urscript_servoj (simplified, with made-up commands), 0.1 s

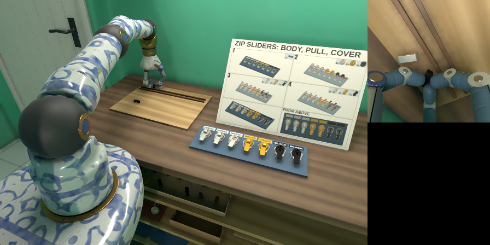R joints -21 75 -21 29 21 77 -107, 694 179 16, 1 0 -100, -46 89 0, 8, tips 0 -15 133, 9 6 132, -8 6 133. Torso joints 515. Base. Camera -166 -344 496, 76 33 -57, 39 -92 -2
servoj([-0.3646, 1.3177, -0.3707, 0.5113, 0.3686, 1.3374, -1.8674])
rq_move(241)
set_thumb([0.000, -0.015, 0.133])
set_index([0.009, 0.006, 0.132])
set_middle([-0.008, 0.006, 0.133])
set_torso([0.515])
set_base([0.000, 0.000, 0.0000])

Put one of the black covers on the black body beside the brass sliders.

rq_move(255)
set_thumb([0.000, -0.011, 0.131])
set_index([0.009, 0.004, 0.131])
set_middle([-0.006, 0.003, 0.131])
set_base([0.000, 0.000, 0.0001])
